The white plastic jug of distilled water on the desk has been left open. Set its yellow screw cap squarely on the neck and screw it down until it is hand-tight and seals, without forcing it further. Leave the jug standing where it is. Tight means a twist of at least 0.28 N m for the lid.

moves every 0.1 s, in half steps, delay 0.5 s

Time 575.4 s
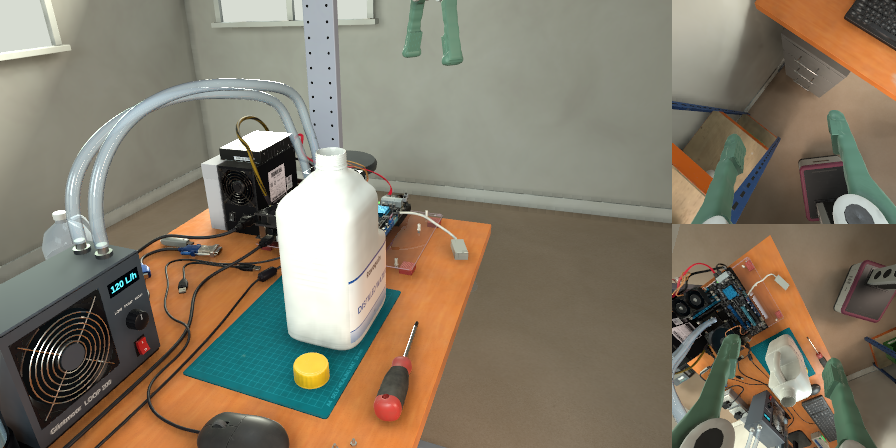C525 R531526447500600500538500408100e584473414 L537546204460590483453495588100e610527210

hold
R500506500 L500506500
R500518500e500518500 L500520500e500518500
R500536500e500534500 L500536500e500536500
R500546500e500542500 L500546500e502546499
R499550498e501544502 L500548500e503546501
R500544500e500542500 L500544500e501542502
R500534500e500538500 L500534500e499536498
R502520499e499530498 L502520499e495528496
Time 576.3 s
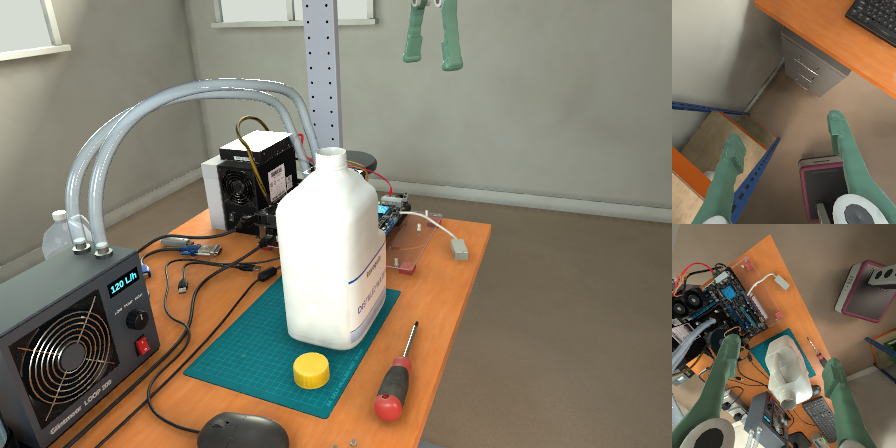C525 R532529447500600500538500408100e584475414 L537549204460590484453495588100e611529210

hold
R500498500
L500500500
hold
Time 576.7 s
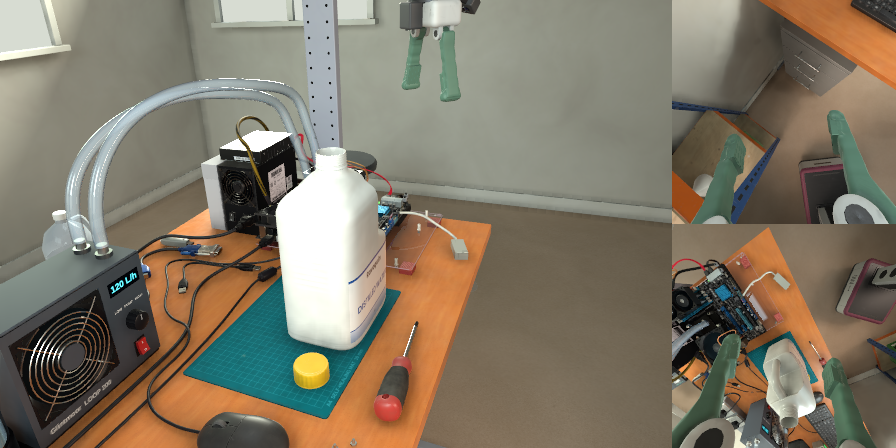C525 R531540447500600500538500408100e584485414 L537559204460590484453495588100e611539210

hold
R489508488516502494464
R479514476533504488500
R470520462547504491500
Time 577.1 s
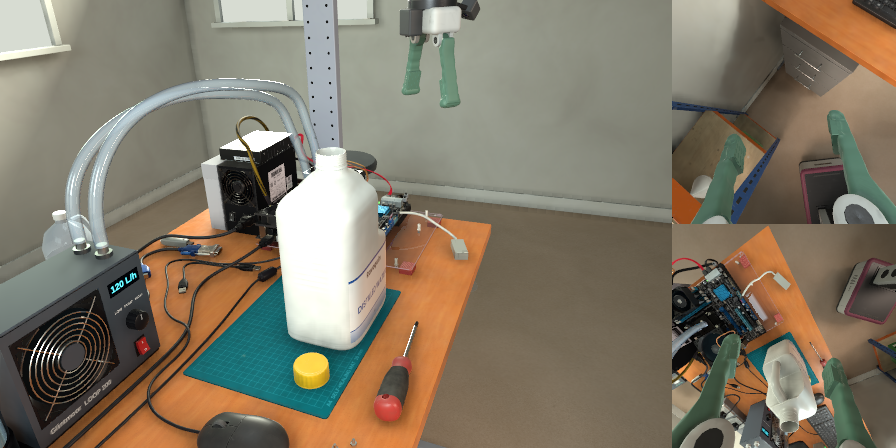C525 R531541447500600500538500408100e584489414 L537560204460590483453495588100e610542210

R464528450555504499500
R464534435556504516500
R465536422550502532500
R475538408533502543500
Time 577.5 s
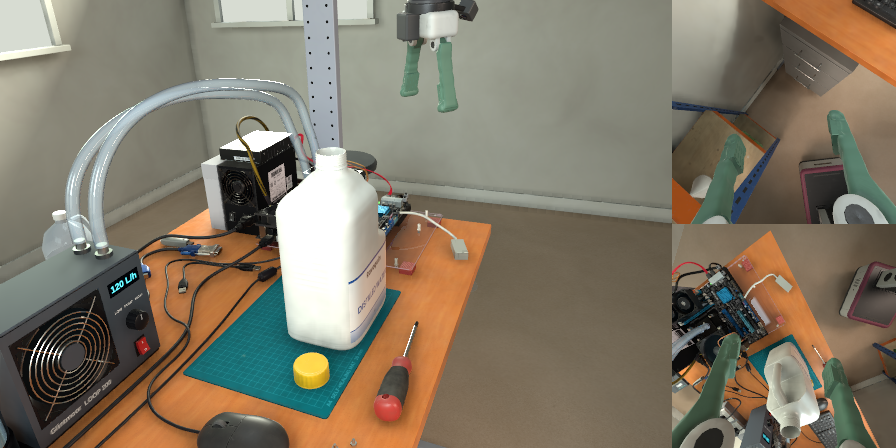C525 R529543445505599512537509408097e584489414 L537560204460590483453495588100e610542210

R479542396514504550500
R484546393493508550500
R484550390476512547500
R481556392466516539500
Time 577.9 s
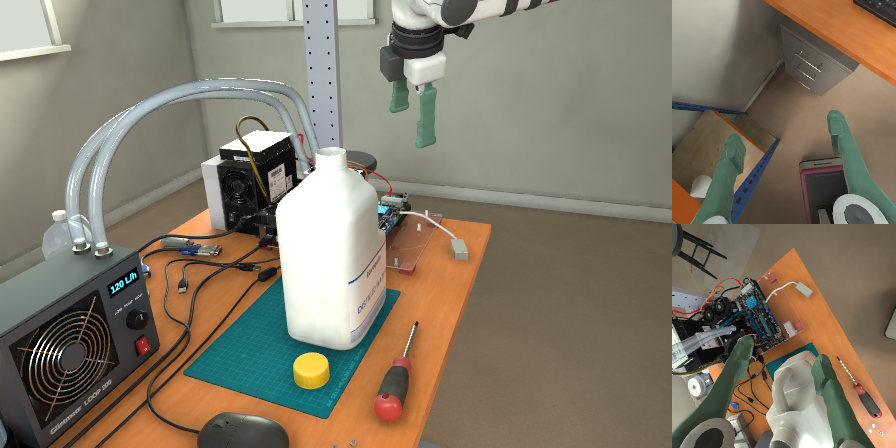C525 R522550431497586550531549419064e585500416 L537561204460590483453495588100e610542210

R476558396459518532500
R468562401457520522500
R458568408457520514500
R446574418460520505500
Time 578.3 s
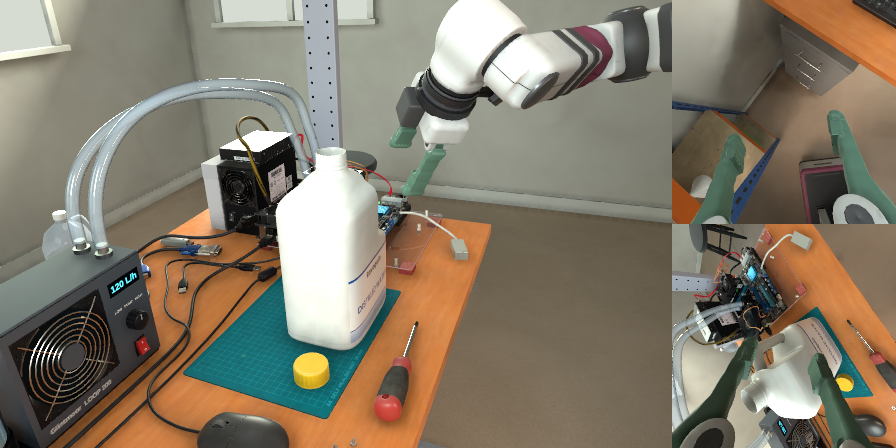C525 R518559408469580551506555417064e587527412 L537561204460590483453495588100e610542210

R438576433466520499500
R430578453472518494500
R424578476478518493500
R426576501483520492500
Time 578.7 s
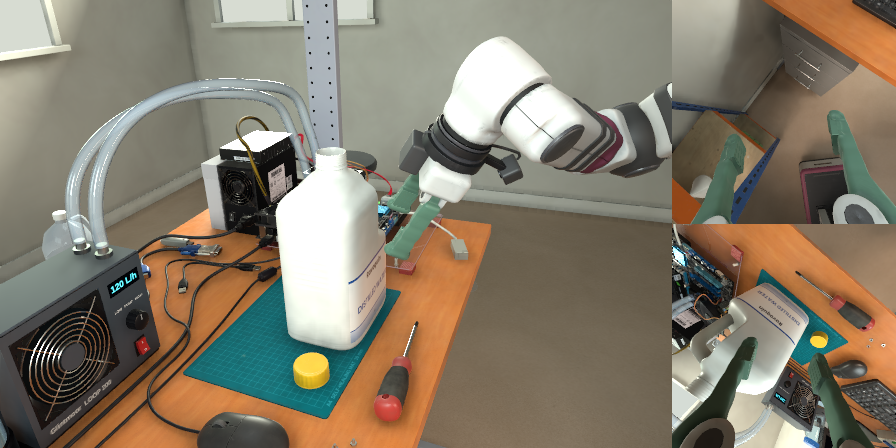C525 R512571388460586532486529405064e585546400 L537560204460590483453495588100e610542210

R433570518488518493500
R452554525493514497500
R468538524497510499500
R485520517498506501500
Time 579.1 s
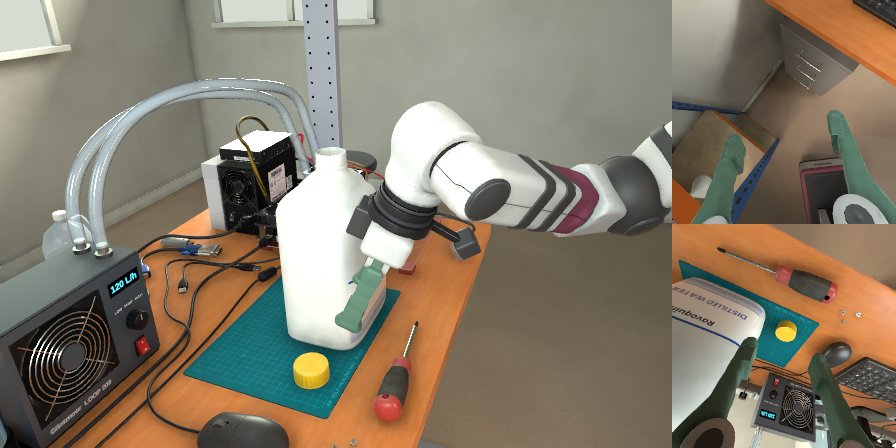C525 R498587375465592517472507404064e576556381 L537561204460590483453495588100e610542210

hold
hold
hold
R499500503
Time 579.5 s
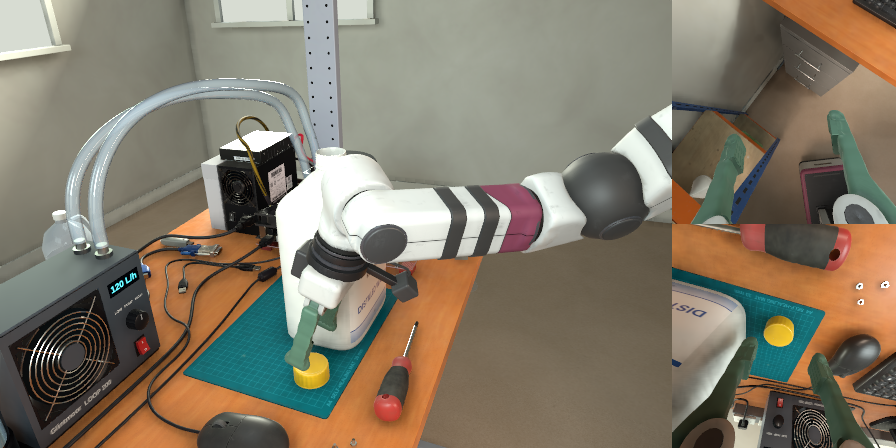C525 R485601378472595513460501408064e563550369 L537561204460590483453495588100e610542210

hold
R499510503
R503538508
R504556509
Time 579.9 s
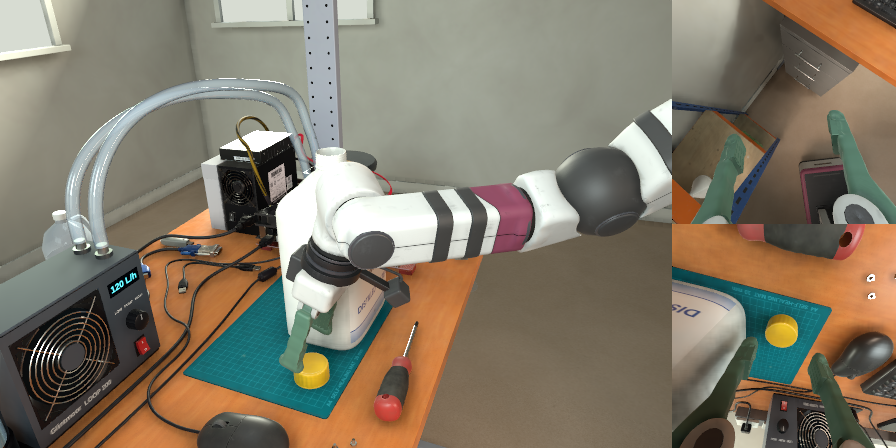C525 R484603379472595513458500409064e561549368 L537561204460590483453495588100e610542210

R503550505
R501532502
R500514500
hold
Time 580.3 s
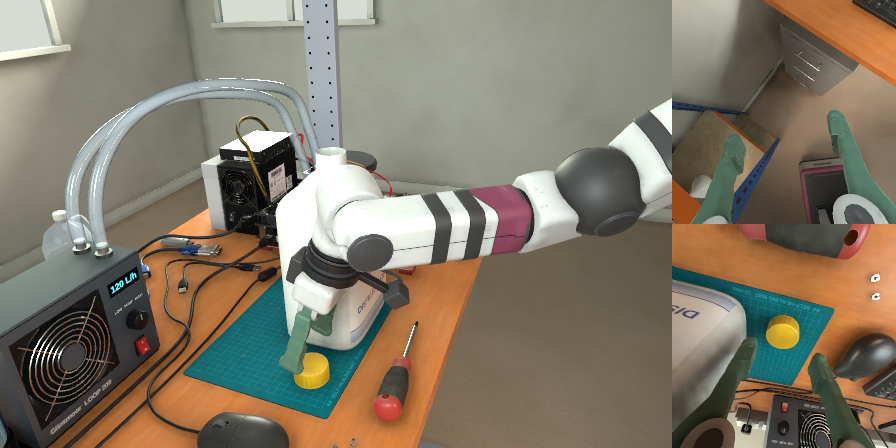C525 R484605380471595513458500409064e561548367 L537561204460590484453495588100e610542210

hold
hold
R501500502500500500470
R500500500
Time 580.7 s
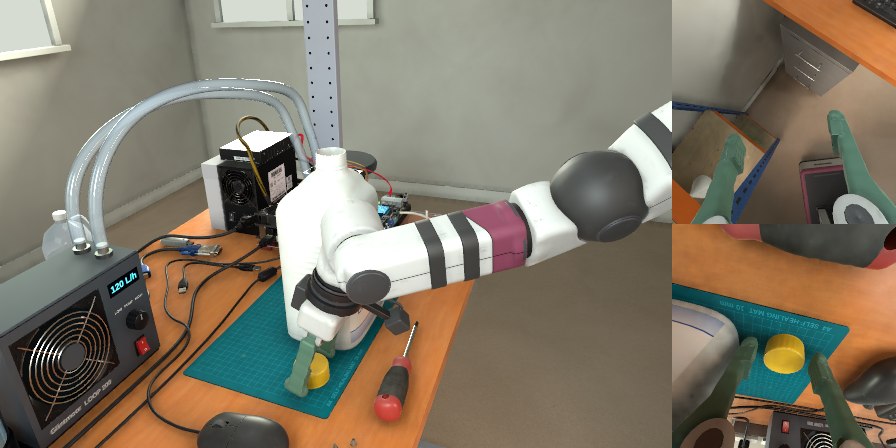C525 R484614381472595513458500409064e559548364 L537561204460590483453495588100e610542210

R500500500
hold
R500500500
hold
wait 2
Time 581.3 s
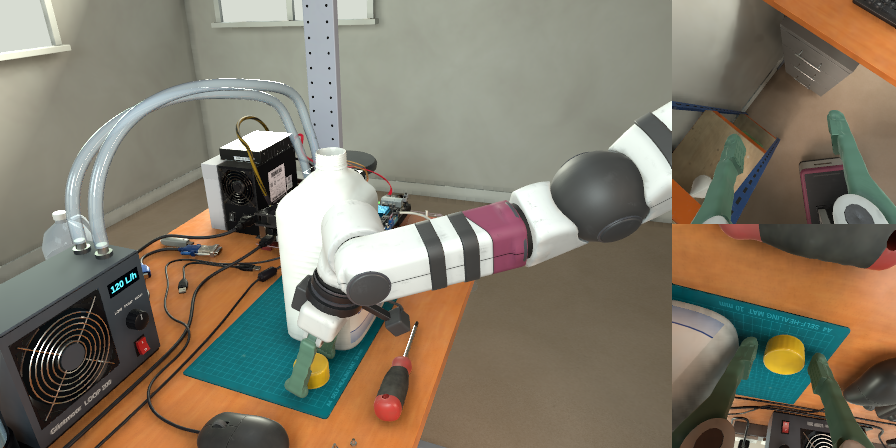C525 R484614381471595513458500409064e559548363 L537561204460590483453495588100e610542210

hold
hold
hold
hold
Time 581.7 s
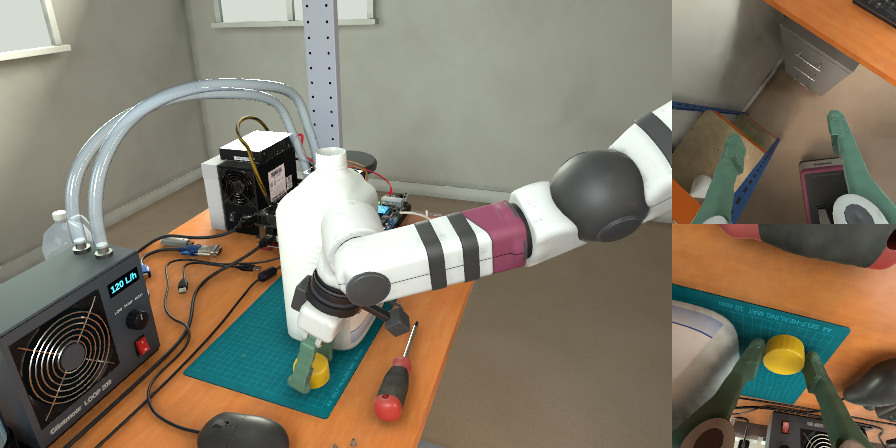C525 R484614381471595513459500409047e559548363 L537561204460590483453495588100e610542210

R501470497
R500438493
R502414492
R502402492
R502398492
R501398494
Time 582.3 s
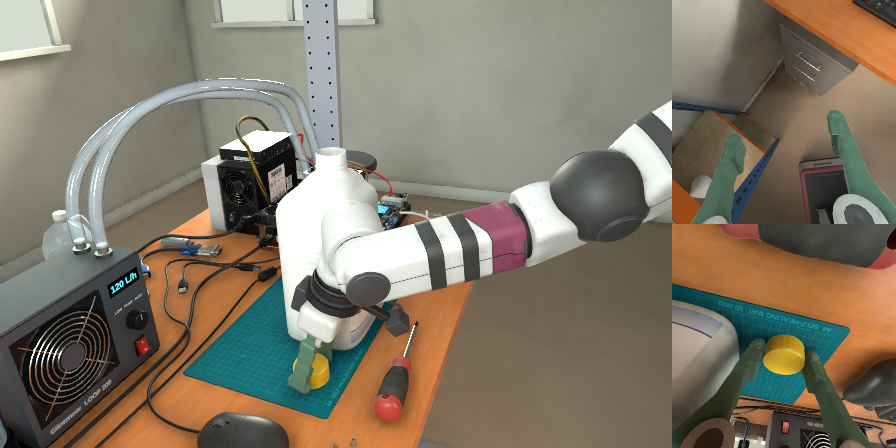C525 R484614380472595513458500409046e560549365 L537561204460590483453495588100e610542210

R502398499499496498500
R504398502499488498500
R507396507500470500500
R509398513500452500500
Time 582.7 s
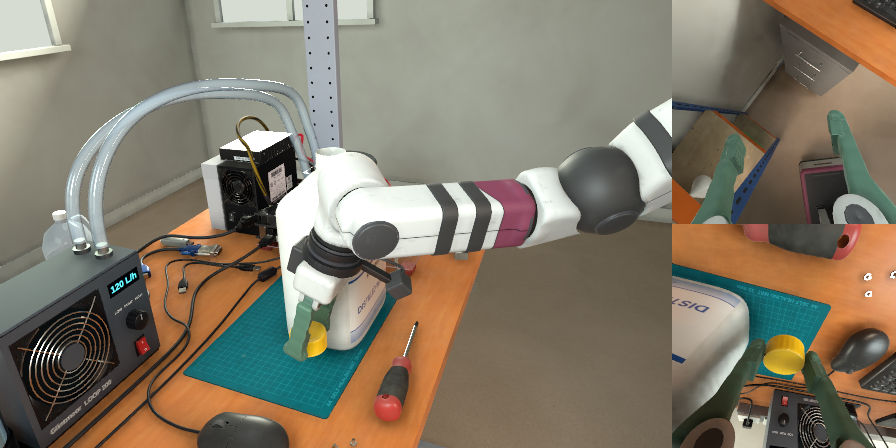C525 R484595379471595513459500409046e562547372 L537561204460590483453495588100e610542210

R511402524499444498500
R513404534499442498500
R516414549499442498500
R519428564500442500500
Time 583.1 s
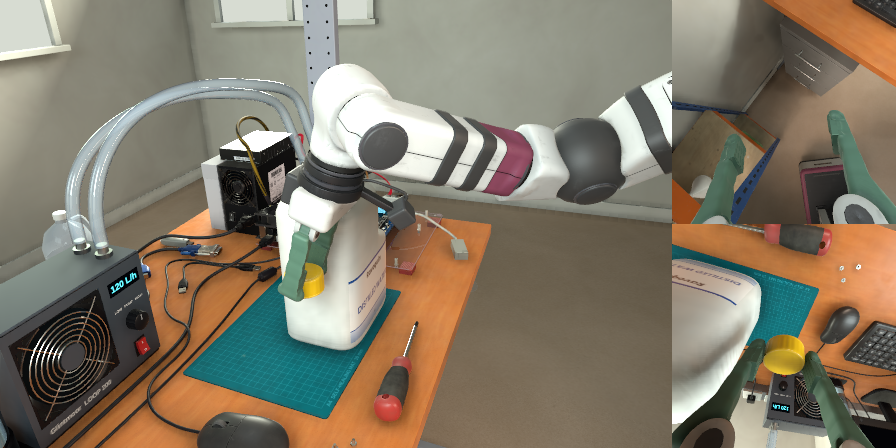C525 R485575378471595512462500407046e560542377 L537561204460590484453495588100e610542210

R519448579500444500500
R516466588500446500500
R511482584500450500500
R508494577500456500500
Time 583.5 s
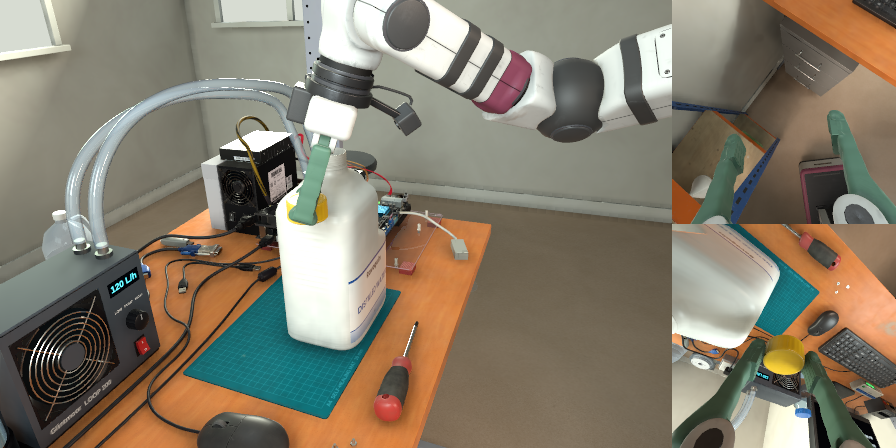C525 R488552385469595498506500400046e561523395 L537561204460590484453495588100e610542210

R505500554503468501500
R503502534503478501500
R503502515
hold
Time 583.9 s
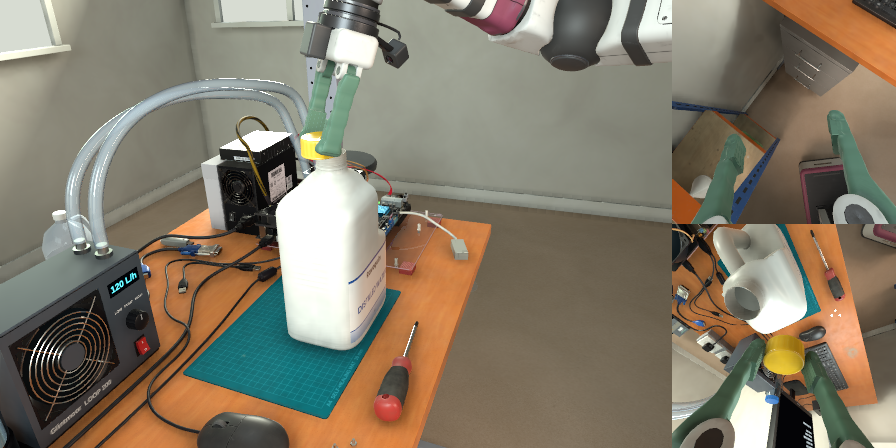C525 R491542400472595487542500409046e565512402 L537560204460590484453495588100e610542210

hold
hold
R503514505
R504524509
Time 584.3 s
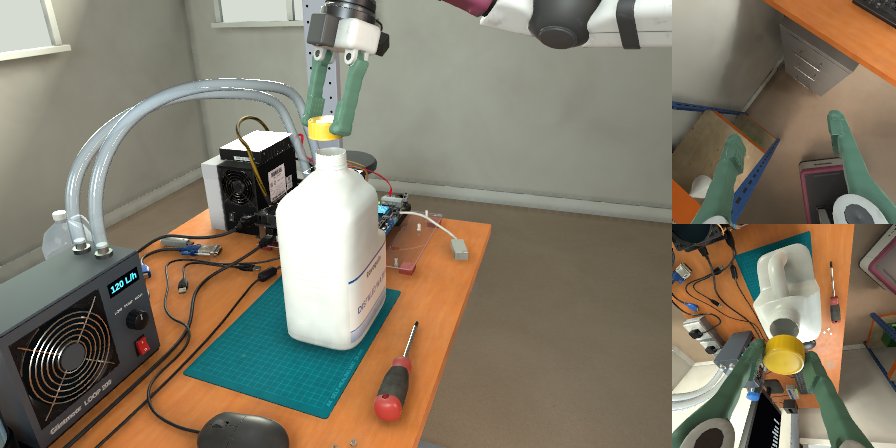C525 R492541413476595479564500423046e560506398 L537561204460590483453495588100e610542210

R503524508500498500500
R502518503
R501508502
hold
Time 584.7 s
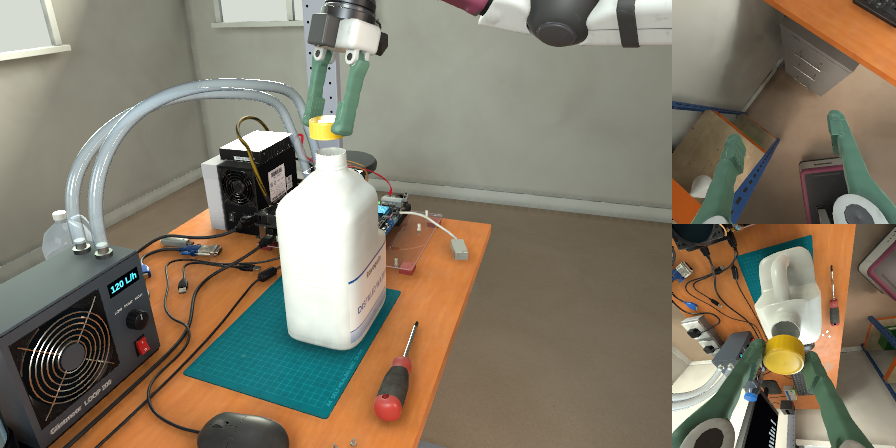C525 R492542413476595480565500424046e560507398 L537561204460590483453495588100e610542210

R502500499
hold
hold
R501502502
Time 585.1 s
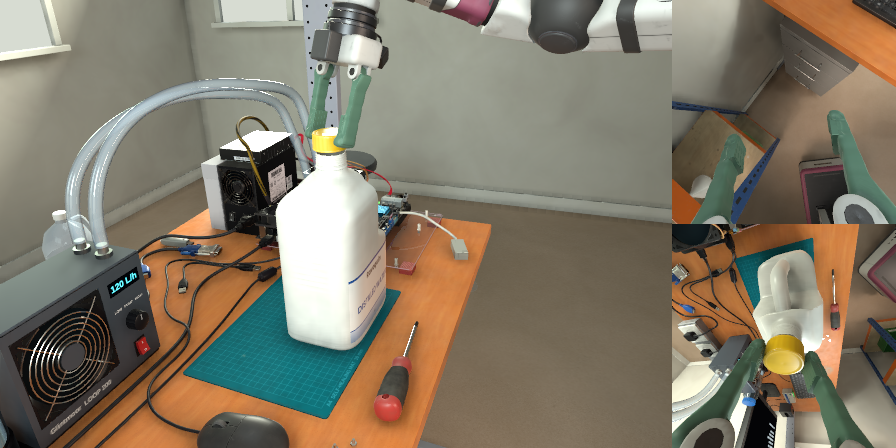C525 R493546415476595479565500424046e560508398 L537561204460590483453495588100e610542210

R501504502
R500506500
R500506500
R500506500
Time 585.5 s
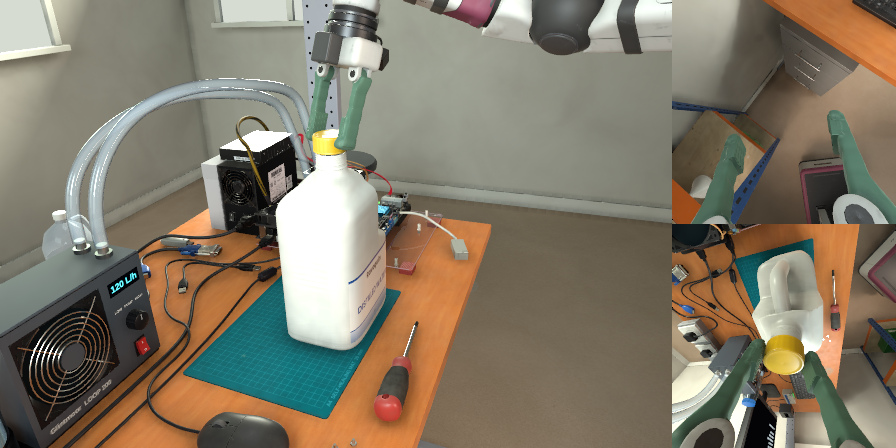C525 R493547414476595479565500424046e561508398 L537561204460590484453495588100e610542210

hold
hold
R500500500
R500496500
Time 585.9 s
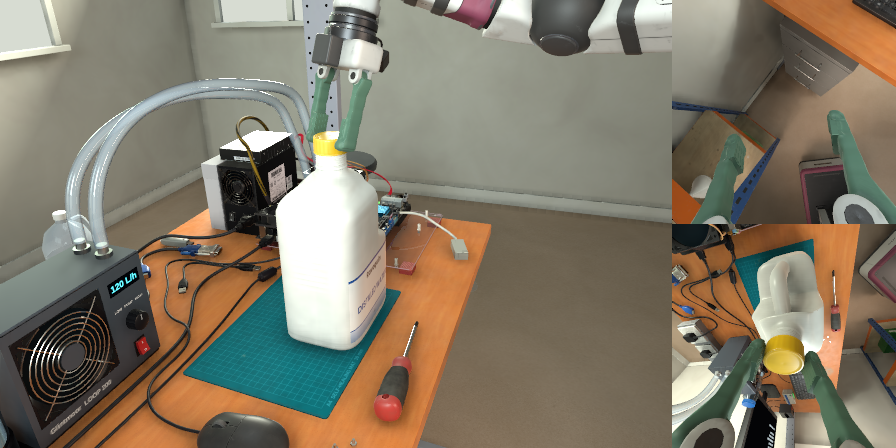C525 R493547415476595479565500424046e561509398 L537561204460590484453495588100e610542210

R499494498
R499494498
hold
hold
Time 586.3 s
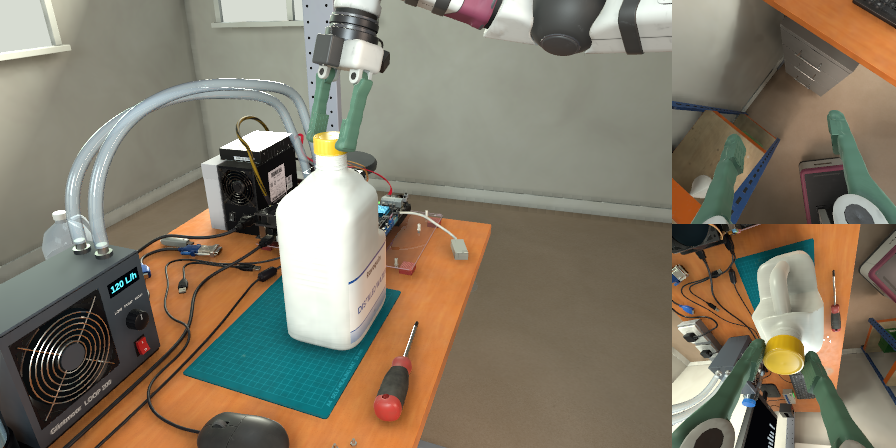C525 R493547415476595479565500424046e561509398 L537561204460590484453495588100e610542210

hold
R500504500
R502506499
R502506499
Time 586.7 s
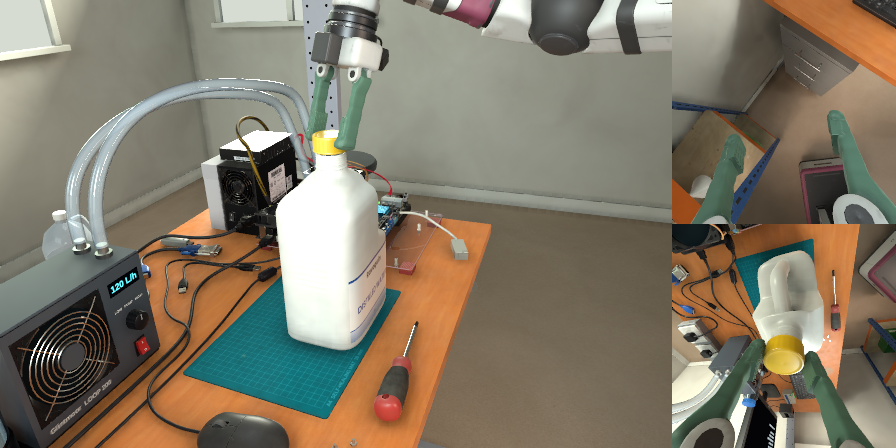C525 R493547415476595479565500424046e560508398 L537561204460590483453495588100e610542210

R500506500
hold
hold
hold
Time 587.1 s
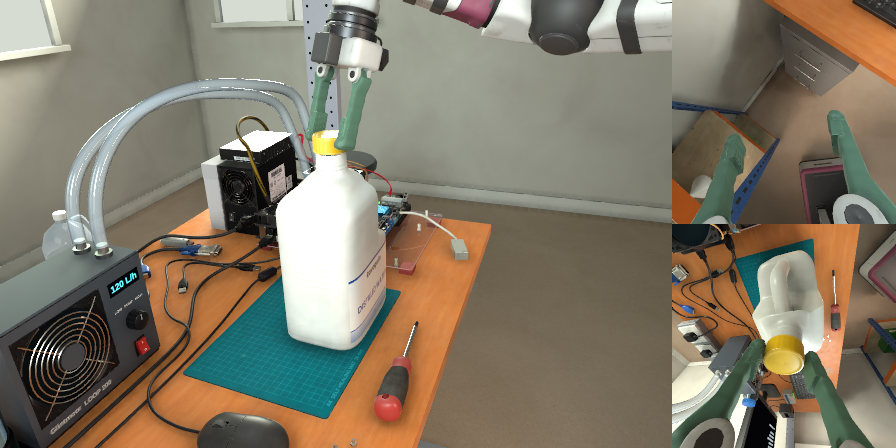C525 R493547415476595479565500424046e560508398 L537561204460590483453495588100e610542210

R500508500
R500516500
R500518500
R500514500500502500500
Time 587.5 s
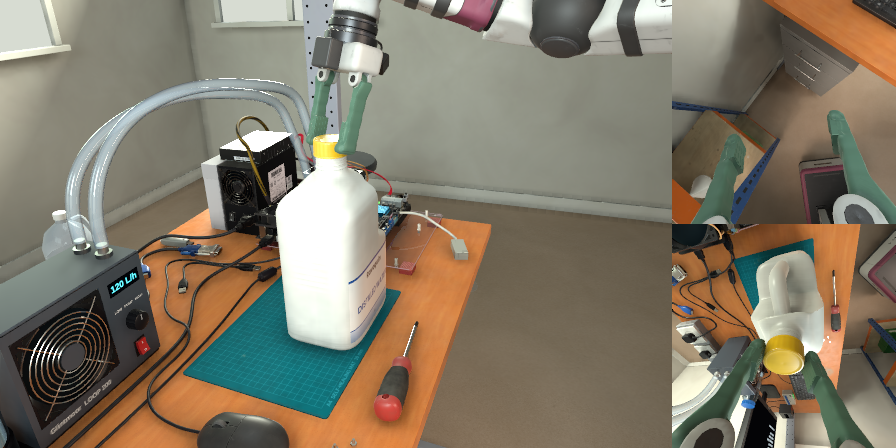C525 R493548414476595479565500424046e561509398 L537561204460590483453495588100e610542210

R500506500500512500500
R500504500500524500500
R500504500500536500500
R498504501500548500500
R498504501500560500500
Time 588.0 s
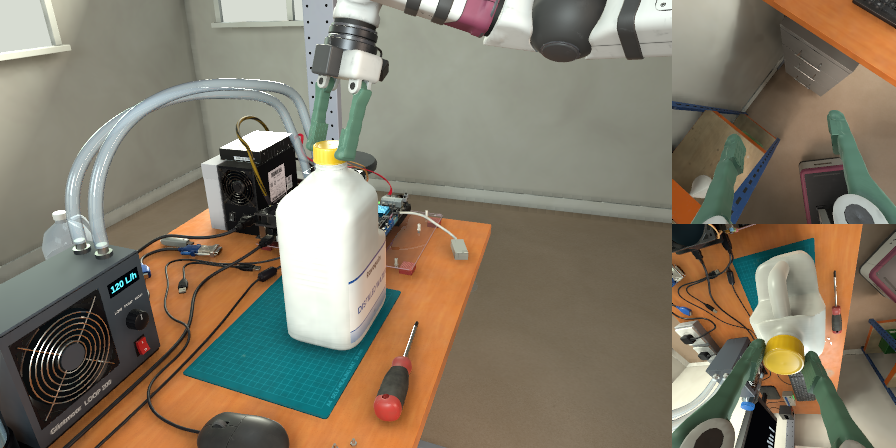C525 R493551415476595479565500424046e561511399 L537561204460590484453495588100e610542210

R500504500500566500500
R500504500500568500500
R498504501500570500500
R498504501500570500500
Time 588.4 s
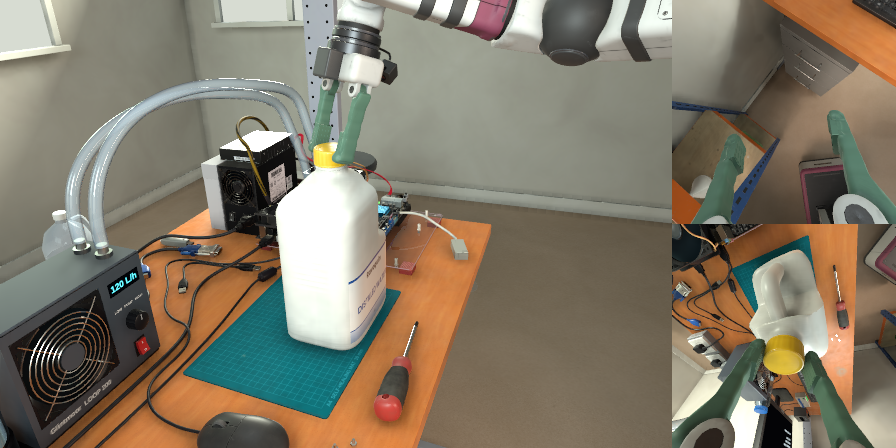C525 R493551415472595485548500412046e567512404 L537561204460590484453495588100e610542210

R500502500500570500500
R501502502500570500500
R501502502500570500500
R501502502500570500500
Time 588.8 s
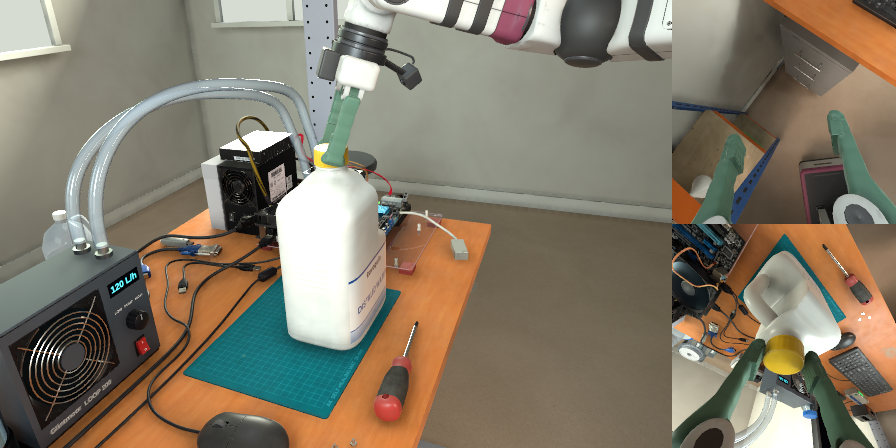C525 R493551415469595498507500400046e570514406 L537561204460590483453495588100e610542210

R500502500500570500500
R500502500500570500500
R501502502500568500500 L500500500
R501502502500568500500
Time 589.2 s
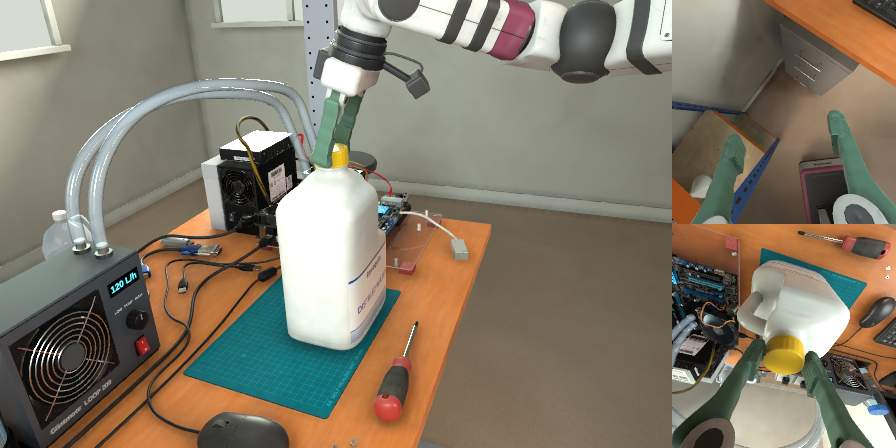C525 R493552415473595516450500413046e566519401 L537561204460590483453495588100e610542210

R500502500500568500500
R502502499500562500500
R500502500500554500500
R500502500500542500500
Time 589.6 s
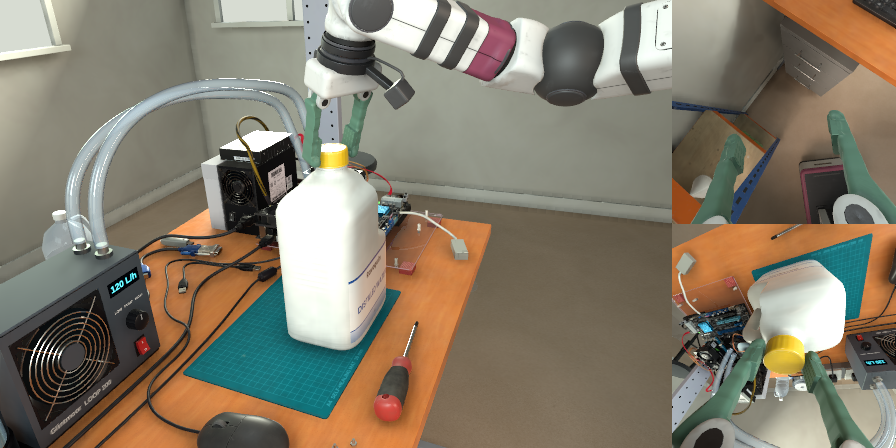C525 R493552415483595526417500444046e560522394 L537561204460590483453495588100e610542210

R500502500500530500500
R500502500500516500500
hold
hold
